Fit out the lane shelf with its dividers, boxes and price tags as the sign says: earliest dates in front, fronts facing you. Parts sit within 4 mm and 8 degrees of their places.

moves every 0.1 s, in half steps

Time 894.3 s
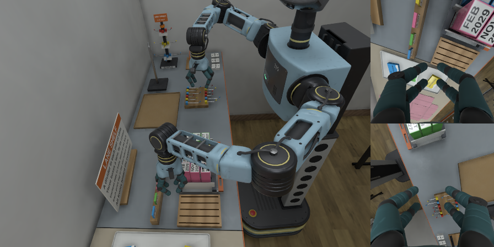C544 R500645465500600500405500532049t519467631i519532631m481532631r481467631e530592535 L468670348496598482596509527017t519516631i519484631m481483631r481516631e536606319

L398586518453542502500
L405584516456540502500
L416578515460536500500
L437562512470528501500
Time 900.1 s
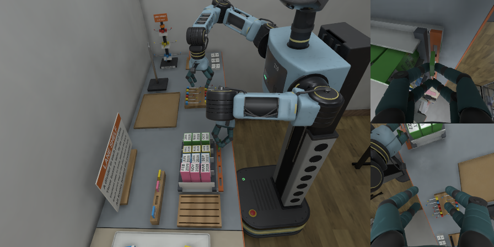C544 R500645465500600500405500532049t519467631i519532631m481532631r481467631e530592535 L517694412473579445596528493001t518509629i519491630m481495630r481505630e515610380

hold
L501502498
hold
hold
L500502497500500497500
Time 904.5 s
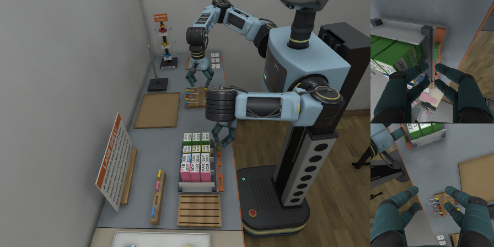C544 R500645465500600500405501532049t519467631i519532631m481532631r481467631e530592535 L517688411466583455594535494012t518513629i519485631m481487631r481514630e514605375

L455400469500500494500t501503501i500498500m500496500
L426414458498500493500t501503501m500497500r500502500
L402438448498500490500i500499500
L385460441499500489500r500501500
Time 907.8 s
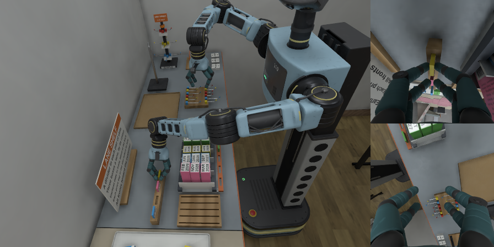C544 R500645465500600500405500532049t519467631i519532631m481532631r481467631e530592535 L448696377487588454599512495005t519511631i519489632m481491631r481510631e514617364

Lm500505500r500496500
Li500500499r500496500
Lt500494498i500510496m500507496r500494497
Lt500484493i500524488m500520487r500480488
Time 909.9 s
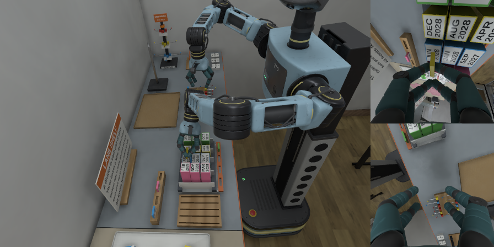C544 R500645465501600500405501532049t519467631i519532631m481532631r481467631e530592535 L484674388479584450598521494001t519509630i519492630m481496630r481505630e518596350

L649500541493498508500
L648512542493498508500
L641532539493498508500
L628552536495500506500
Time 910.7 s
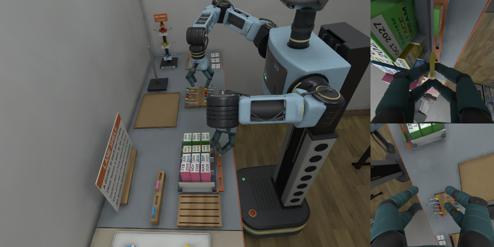C544 R500645465500600500405500532049t519467631i519532631m481532631r481467631e530592535 L516689398473579445596527493001t519509630i519492630m481496630r481505630e514603366

L500558503
L497538500
hold
hold
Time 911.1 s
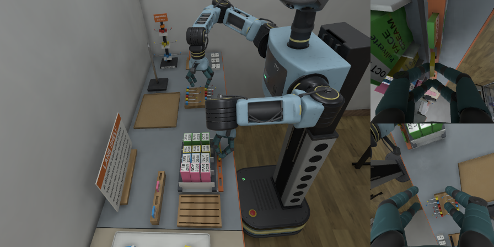C544 R500645465500600500405500532049t519467631i519532631m481532631r481467631e530592535 L516695398473579445596527493001t519509630i519492630m481496630r481505630e514608368

hold
hold
L500502497498498499500
L498506499497498495500
L498510499
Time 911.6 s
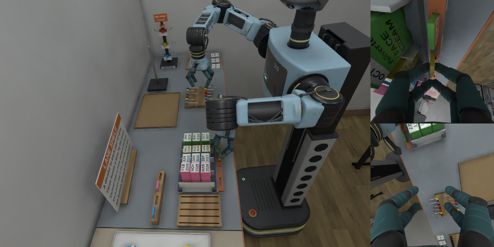C544 R500645465500600500405500532049t519467631i519532631m481532631r481467631e530592535 L516696398474579444596526493001t519509630i519492630m481496630r481505630e514608369

L498512499498500493500
L500512500498500496500
L503510503
L503506505
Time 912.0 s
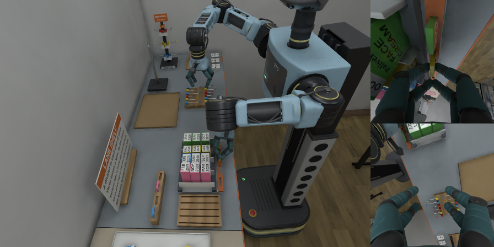C544 R500645465500600500405500532049t519467631i519532631m481532631r481467631e530592535 L515698399477579443597523493001t519509630i519492630m481496630r481505630e514610369

L503506505
L502506501505500504500
L501508498508502509500
L502508494513504516500
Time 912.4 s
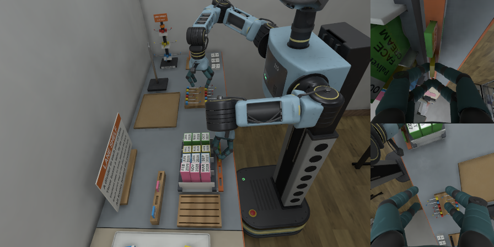C544 R500645465500600500405500532049t519467631i519532631m481532631r481467631e530592535 L516699399475580445596526493001t519509630i519492630m481496630r481505630e514610370

L501508493516504519500
L501506493
hold
L500504497
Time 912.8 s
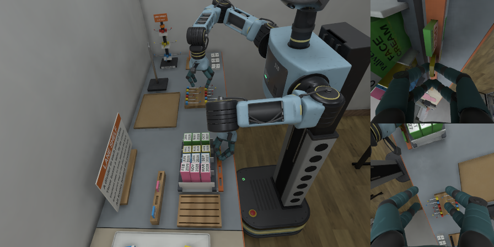C544 R500645465500600500405500532049t519467631i519532631m481532631r481467631e530592535 L516700399468581450594533493001t519509630i519492630m481496630r481505630e514609368

hold
hold
L498506496505500507500
L500512494508502512500
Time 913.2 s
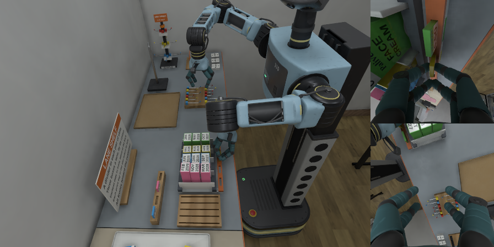C544 R500645465500600500405500532049t519467631i519532631m481532631r481467631e530592535 L516700399468581451594534493001t519509630i519492630m481496630r481505630e514610368

L500516494
L498518496
hold
Lt500479488i500536474
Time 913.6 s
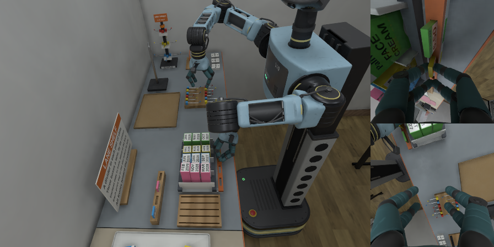C544 R500645465500600500405500532049t519467631i519532631m481532631r481467631e530592535 L516701398463581454592538494001t518508629i519491631m481496630r481505630e514610367

hold
hold
L497508497
L500504497t501484492i500529483m500526483r500475484
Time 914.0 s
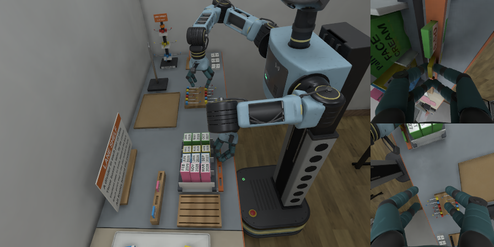C544 R500645465500600500405500532049t519467631i519532631m481532631r481467631e530592535 L516701398463581454592538494001t518507629i519490631m481496630r481505630e514610367

L500502497t500494498i500511496m500509496r500491496
L500500497t500501500i500499500m500499500r500501500
L498498499t500503500i500497499m500497500r500503500
L500496497t500503500i500498499
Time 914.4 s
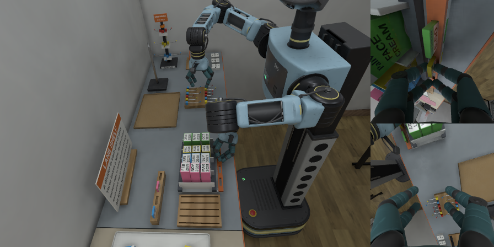C544 R500645465500600500405501532049t519467631i519532631m481532631r481467631e530592535 L515701398463581454592538494006t517509629i519487632m481494630r481508630e514610367

L503484497
L505470497t500501500
L510446495
L509426492t500502500i500497500m500493500r500506500
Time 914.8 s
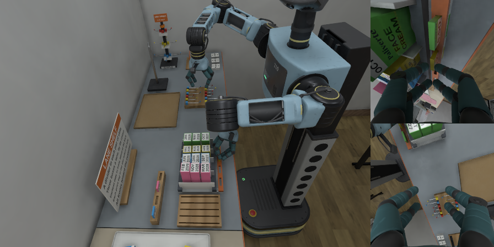C544 R500645465500600500405500532049t519467631i519532631m481532631r481467631e530592535 L516697398463581454592538494009t517511629i519486631m481493630r481509630e514607366

L497412482500500497500t501503501m500492500r500507500
L477408465t501504502m500492501r500507501
L447412444500498494500t501504502
L425420428499498492500i500499500
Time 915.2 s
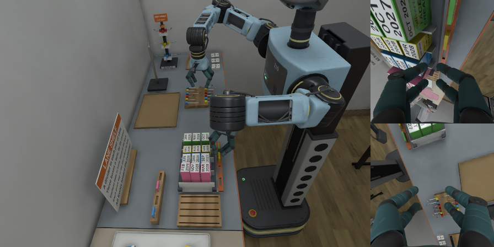C544 R500645465500600500405501532049t519467631i519532631m481532631r481467631e530592535 L511682392465582454593536494016t518516631i519484631m481484631r481516631e516597357

L407430418499498489500
L401440413499500489500m500499500r500501500
L396452409499500489500
L395464407499500492500
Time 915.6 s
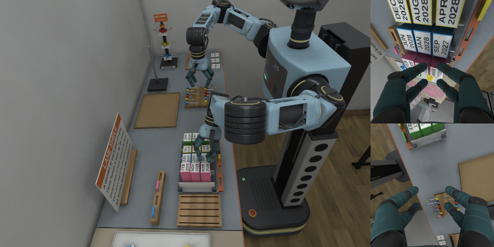C544 R500645465500600500405500532049t519467631i519532631m481532631r481467631e530592535 L496673379471584454595530494017t519516631i519483631m481483631r481517631e524589340

L392478405498500490500
L390494404498500490500
L390510404499500489500e510528469
L392526405501500490500e500544479
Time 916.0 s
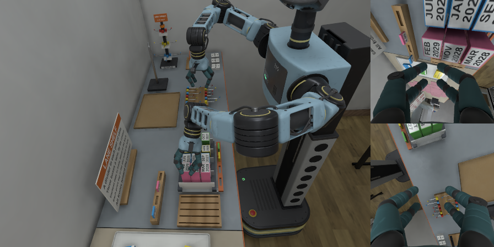C544 R500645465500600500405500532049t519467631i519532631m481532631r481467631e530592535 L478672364477586454597523495017t519516631i519483631m481483631r481517631e528590332

L393540406501500490500e491554489
L395550407499500492500
L396556409499502492500
L400558411499502492500
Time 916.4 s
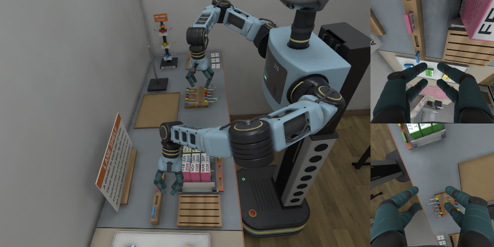C544 R500645465500600500405500532049t519467631i519532631m481532631r481467631e530592535 L461680349483587454598517495017t519517631i519483631m481483631r481517631e527598332

L406556417499502492500
L415554427498502493500
L436546445
L457538464498500499500
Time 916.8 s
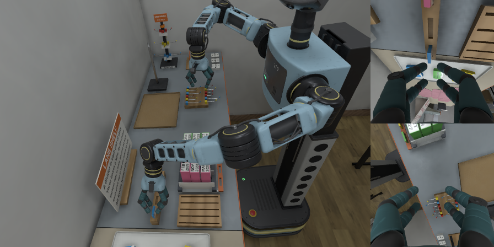C544 R500645465500600500405500532049t519467631i519532631m481532631r481467631e530592535 L448688338487588454599512495017t519517631i519483631m481483631r481517631e522607338

L479524482
hold
hold
L502502501500502500500
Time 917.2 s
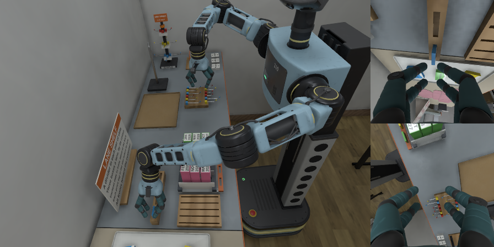C544 R500645465500600500405500532049t519467631i519532631m481532631r481467631e530592535 L446690336487588454599512495017t519517631i519483631m481483631r481517631e521610340

hold
hold
hold
L503504500
L503514503
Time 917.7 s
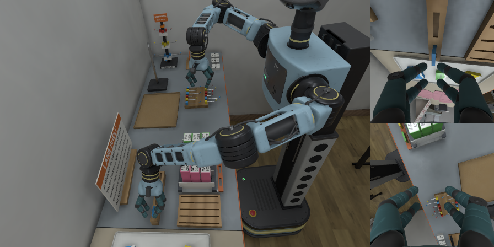C544 R500645465500600500405500532049t519467631i519532631m481532631r481467631e530592535 L446691336487588454599512494017t519517631i519483631m481483631r481517631e521611340

L503524503
L503532503t500495500i500505500m500505500r500496500
L503530500
L503522500t500495500r500496500
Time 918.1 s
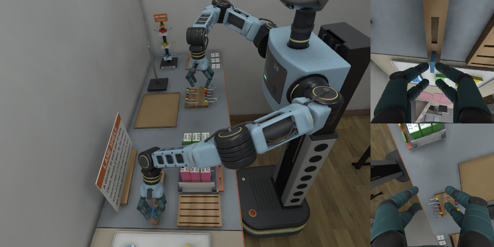C544 R500645465500600500405500532049t519467631i519532631m481532631r481467631e530592535 L446695336487588454599512494010t519512631i519487631m481487631r481514631e520613342

L503512500t500495500i500505500m500505500r500496500
Lt500495500i500505500m500505500r500496500
Lt500499500i500502500r500496500
Lt500501500i500499500m500505500r500496500
